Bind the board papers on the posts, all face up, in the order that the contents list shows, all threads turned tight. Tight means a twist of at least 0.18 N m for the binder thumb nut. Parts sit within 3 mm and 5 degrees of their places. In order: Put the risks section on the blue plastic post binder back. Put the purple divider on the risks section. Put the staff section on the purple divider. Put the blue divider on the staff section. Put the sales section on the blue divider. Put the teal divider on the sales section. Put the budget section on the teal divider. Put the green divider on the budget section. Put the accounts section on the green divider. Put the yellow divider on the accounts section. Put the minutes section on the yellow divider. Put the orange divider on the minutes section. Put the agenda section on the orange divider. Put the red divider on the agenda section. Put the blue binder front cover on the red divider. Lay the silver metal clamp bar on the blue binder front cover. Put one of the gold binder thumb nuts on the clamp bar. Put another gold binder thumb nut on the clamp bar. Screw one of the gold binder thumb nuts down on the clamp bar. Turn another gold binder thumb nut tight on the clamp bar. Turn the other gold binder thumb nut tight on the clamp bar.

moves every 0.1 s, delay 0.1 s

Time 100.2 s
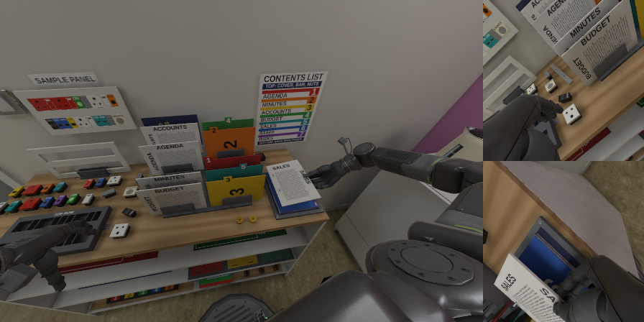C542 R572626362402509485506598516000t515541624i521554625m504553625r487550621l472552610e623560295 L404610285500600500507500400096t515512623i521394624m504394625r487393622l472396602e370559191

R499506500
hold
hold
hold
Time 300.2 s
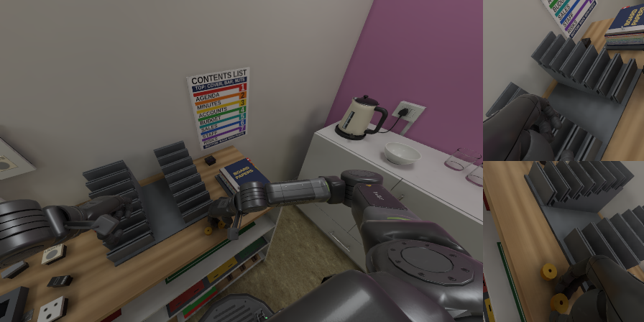C542 R486642321500600500406501535022t515528625i524565625m506565626r490540566l479539560e587591321 L427605302500600500507500400018t517476607i517430608m506457574r490460566l479460559e369564225

Rt500500499i500495500
Rt500506499i499498499m500497499
Rt501513497i499496498m500495498r500500498l500500498
Rt501515497m500495498r500500497l501500497
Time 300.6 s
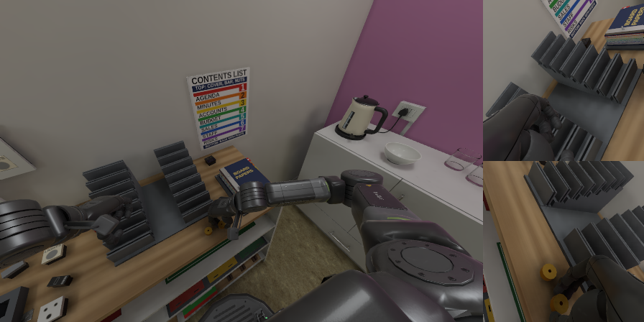C542 R486642321500600500406500535021t515527625i524562626m506564625r490540566l479539560e587591321 L427605302500600500507500400018t517476607i517430608m506457574r490460566l479460559e369564225

Rt501513497i499495499r500500497
Rm500494498r500500497l501501497
Rt501513497i499494498r500500497
Rr500500497l500500498
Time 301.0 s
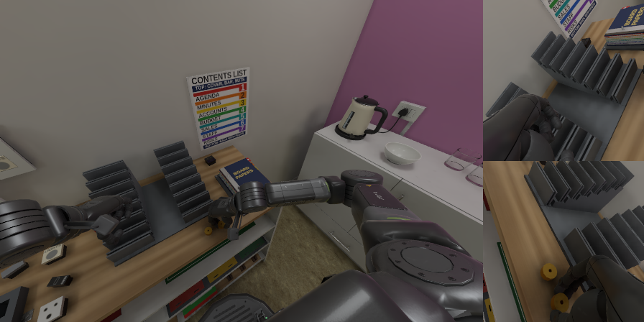C542 R486642321500600500406501535019t515530625i524563626m506564625r490540562l479539556e587591321 L427605302500600500507500400018t517476607i517430608m506457574r490460566l479460559e369564225

Rt501512497i499495498r500500497l500500498
Rl500500498
Rr500501497l500501498 Lt500502503i500497505m500500504
Rl500501498 Lt500511513i501486515m499495523
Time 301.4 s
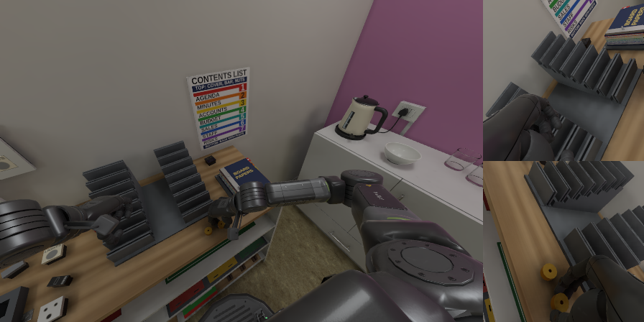C542 R486642321500600500406501535019t515530625i524563625m507564625r490540559l479540553e587591321 L427605302500600500507500400018t517476607i517430608m506457574r490460566l479460559e369564225

Lt502524517i504473516m498472544
Lt498531512i506471509m499448543
Rr500501499l500501499 Lt498524503i505484502m500446525
Lt497512499i504493499m502468506
